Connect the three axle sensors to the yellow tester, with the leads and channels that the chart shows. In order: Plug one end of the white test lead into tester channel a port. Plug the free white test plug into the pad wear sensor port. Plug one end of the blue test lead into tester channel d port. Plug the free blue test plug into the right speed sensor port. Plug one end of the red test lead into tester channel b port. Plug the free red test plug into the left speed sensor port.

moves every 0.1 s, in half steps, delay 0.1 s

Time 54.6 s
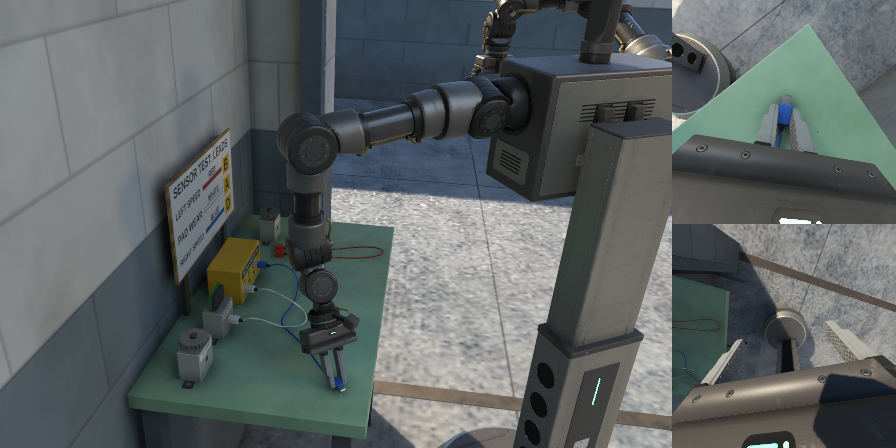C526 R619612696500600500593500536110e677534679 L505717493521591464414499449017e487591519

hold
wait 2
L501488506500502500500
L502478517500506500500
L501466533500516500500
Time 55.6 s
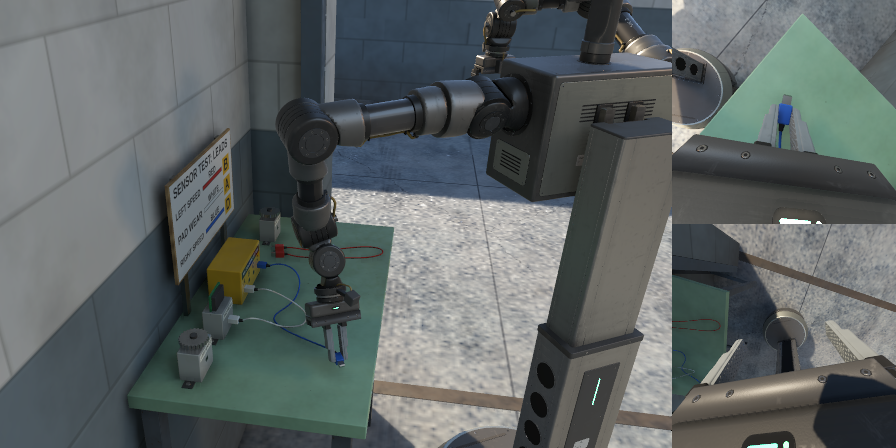C526 R619612696500600500593500536110e677534679 L505707506512591460405500470017e486585518

L499476613498562501500
L499480622498562501500
L498484627500560500500
L497488623500554500500
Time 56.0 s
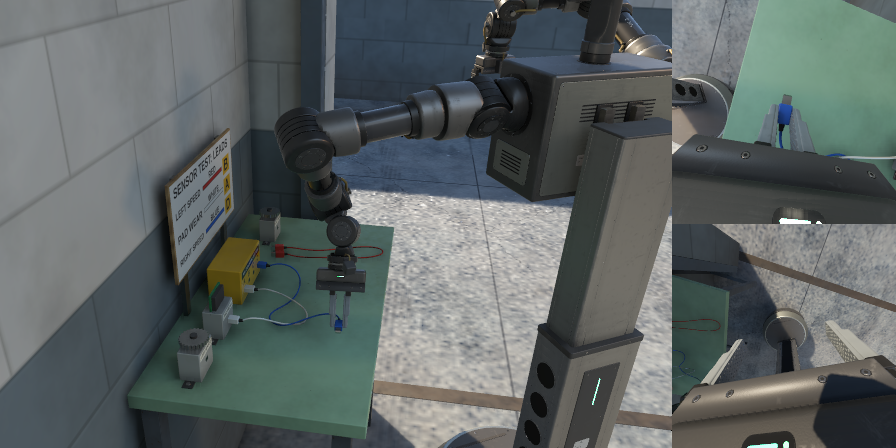C526 R619612696500600500593500536110e677534679 L505702529495591458401500513017e485592524

L499492613498548501500e494562586
L499496604498542501500e494542602
L497498596498536501500e490514608
L496498589500534500500e496500606
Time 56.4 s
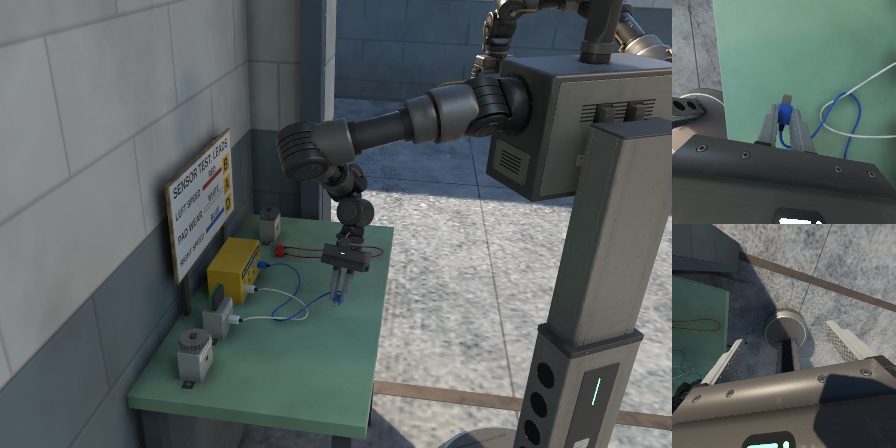C526 R619612696500600500593500536110e677534679 L504701551482591462410500544017e484603540

L495496595500536500500e502494609
L495498613501542502500e508488626
L493498627501548502500e517474644
L490500635500550500500e526468639
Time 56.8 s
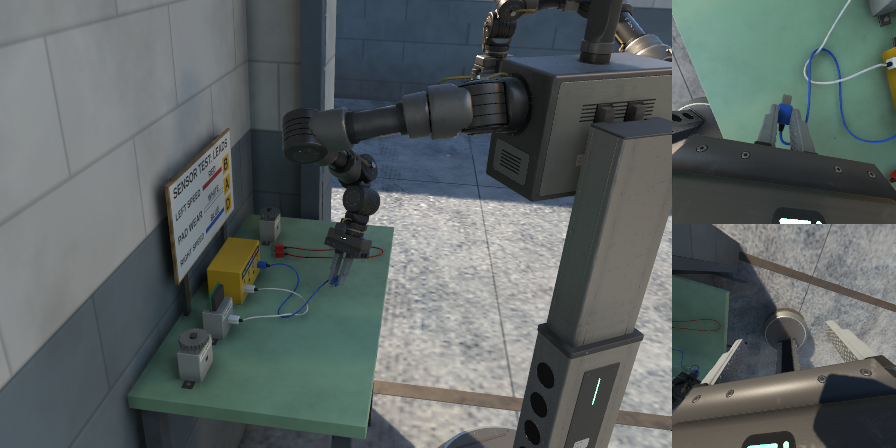C526 R619612696500600500593500536110e677534679 L503700572471591469426500567017e484602564

L489500636498550501500e529478613
L488502634500550500500e529492584
L484504632500552500500e527496567
L482506633503552501500e527496558
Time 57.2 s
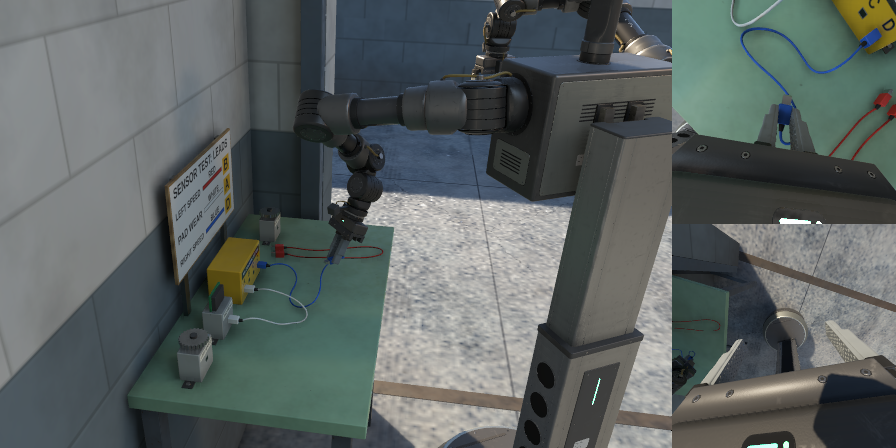C526 R619612697500600500593500536110e677534679 L500701600462590480454501589017e489598588

L480508632503552501500
L475510632500554500500
L470512630500552500500
L462514627502546499500
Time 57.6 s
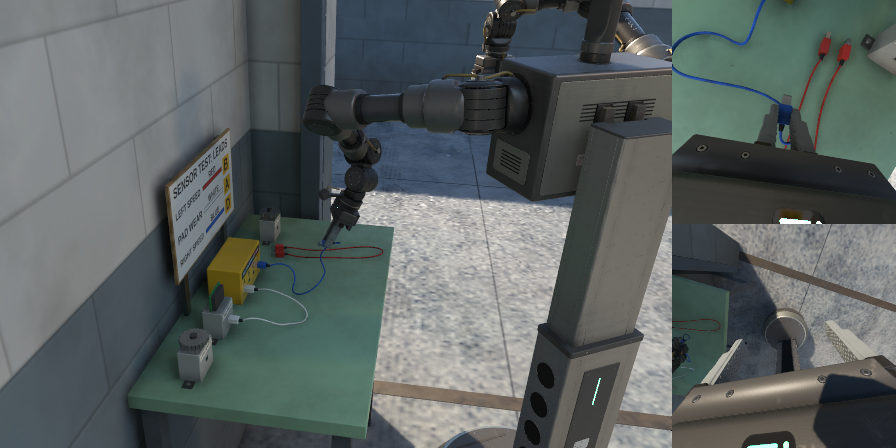C526 R619612696500600500593500536110e677534679 L495702627457590495490501599017e495597599

L452518621502536499500
L440520611503526501500
L434522594503514501500
L431522576
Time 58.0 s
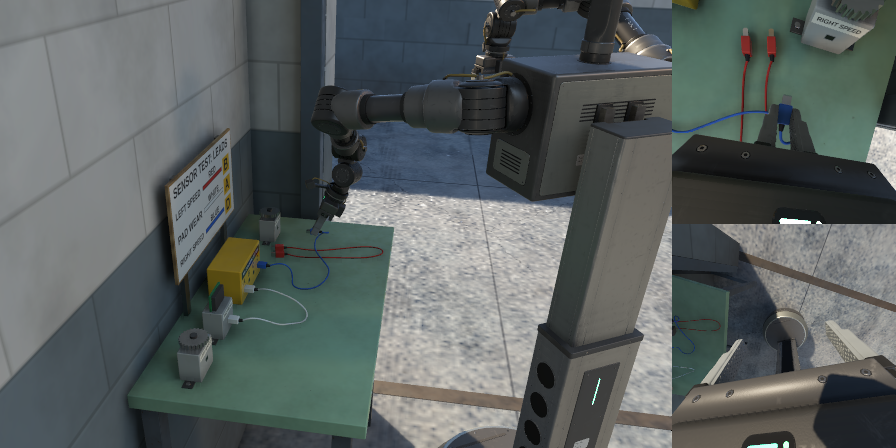C526 R619612696500600500593500536110e677534679 L485706651457590505513501599017e500599606

L441518551502502499500
L457512526
L474506511
L487504502
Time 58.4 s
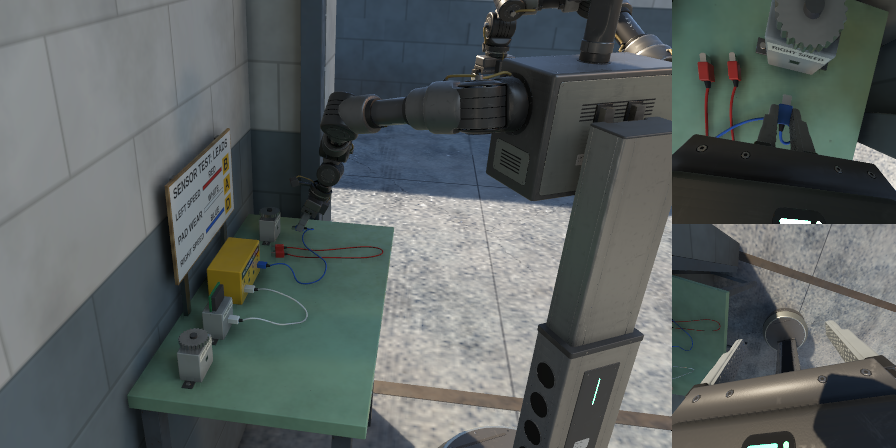C526 R619612697500600500593500536110e677534679 L474709661458590506515500599017e505604611

L494504501
hold
L498500501
hold
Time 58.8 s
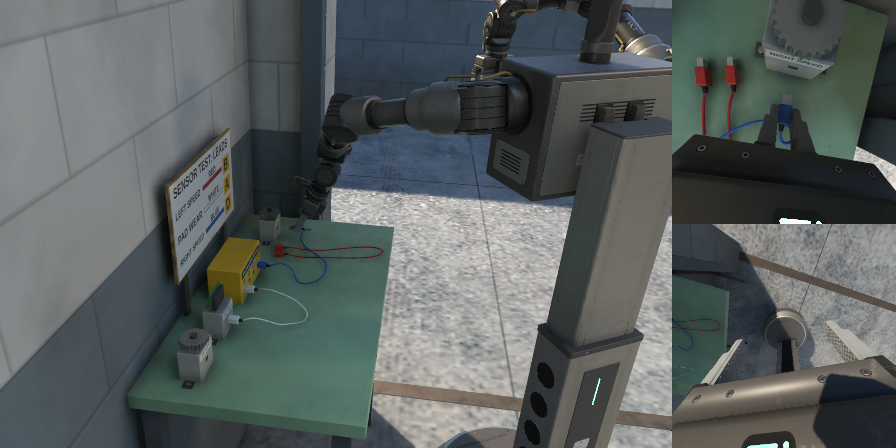C526 R619612696500600500593500536110e677534679 L473710662458590506515500599017e506605612

hold
hold
L481500503501500506500
L464500505501498511500
L462500506
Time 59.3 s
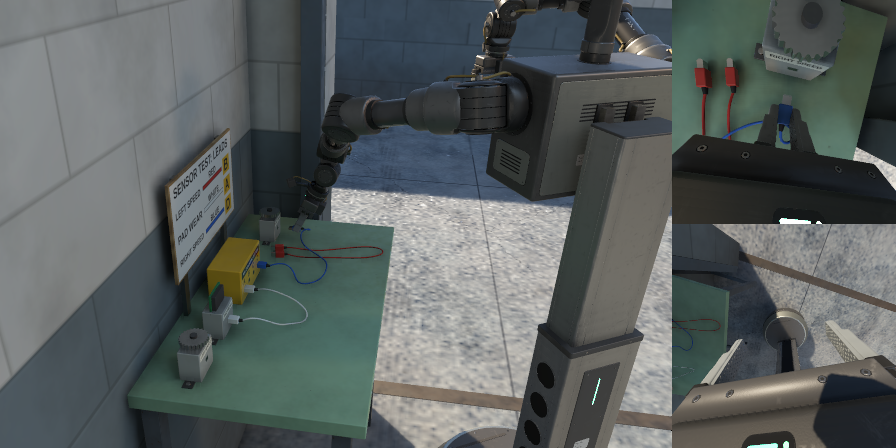C526 R619612696500600500593500536110e677534679 L471710662456590507515500599017e507606612

L471500504
L479500502
L485500501
L489500501
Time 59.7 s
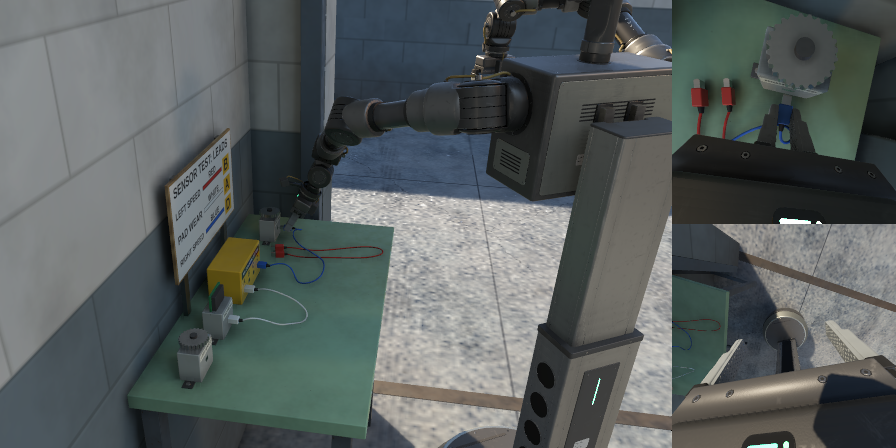C526 R619612696500600500593500536110e677534679 L465710663453588506514500599017e508608613

L491500500
L489500501
L487498502501500502500
L483498502
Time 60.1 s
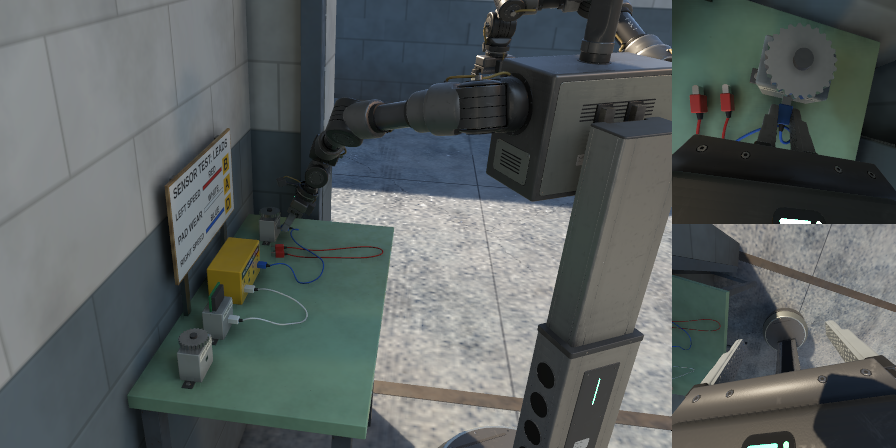C526 R619612696500600500593500536110e677534679 L463710663454588506514500599017e509609613

L477498503501500506500
L471498506502500508500
L467496506502500508500
L469496505
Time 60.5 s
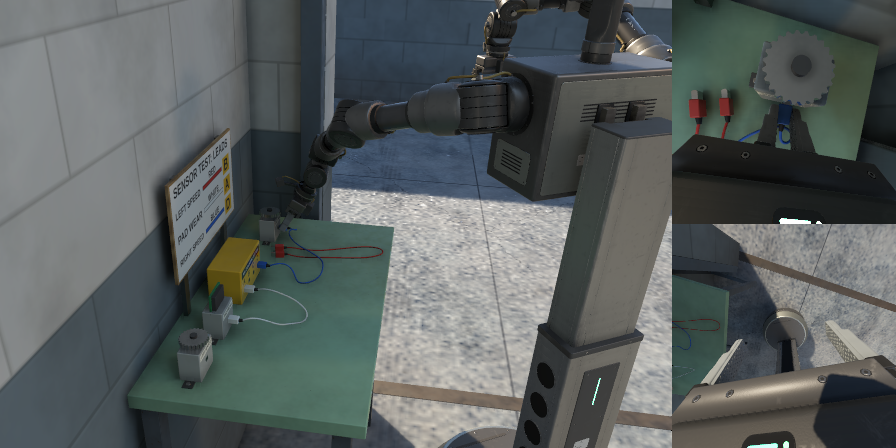C526 R619612696500600500593500536110e677534679 L461710663452588506514500599017e510610614

hold
hold
hold
L486496503502498504500
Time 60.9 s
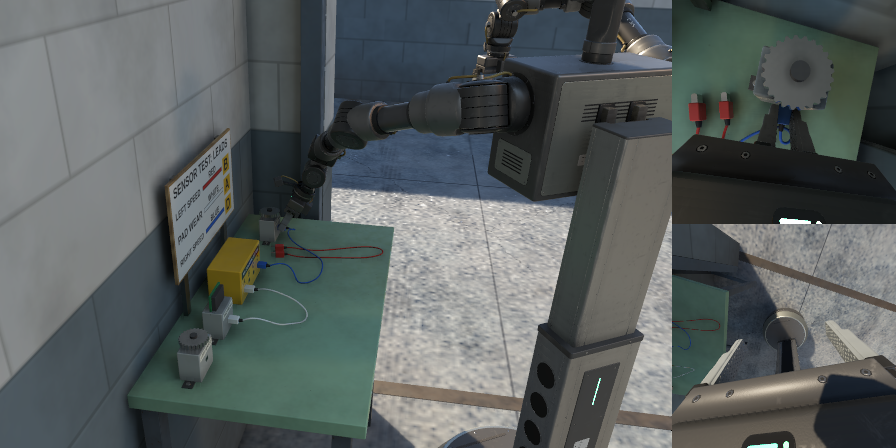C526 R620612696500600500593500536110e678534679 L460710663453588506514501599017e511611614

L496498502502498499500
L503498501
L506498499
L506498499
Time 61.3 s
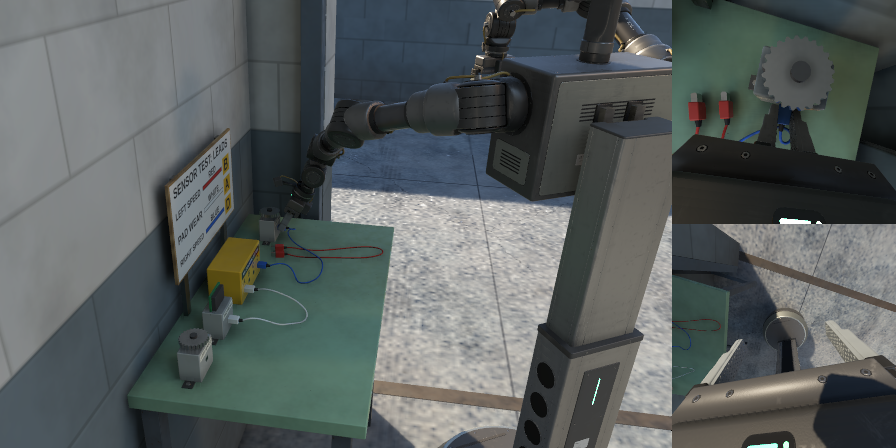C526 R618612696500600500593500536110e677534679 L460710663453588506514500599017e510610614

hold
hold
L502498499500500500500
hold
hold
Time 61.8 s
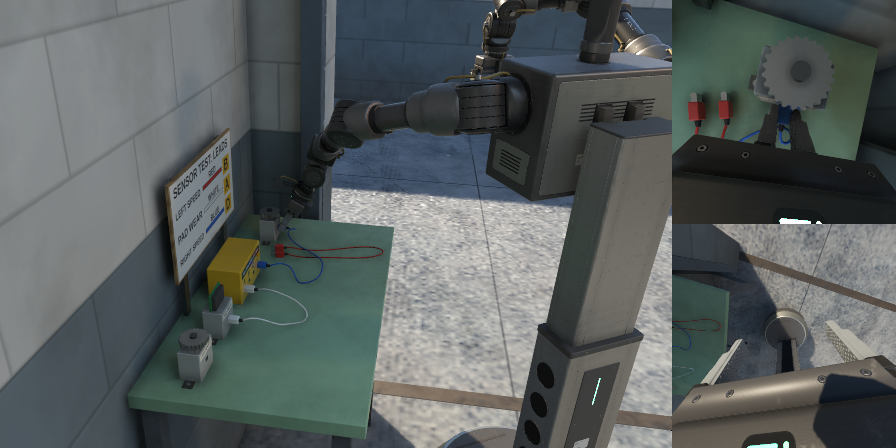C526 R619612696500600500593500536110e677534679 L460710663453588507514500599017e510610614

hold
L502498499
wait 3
L502498499500500500510
L502498499500500500509
hold
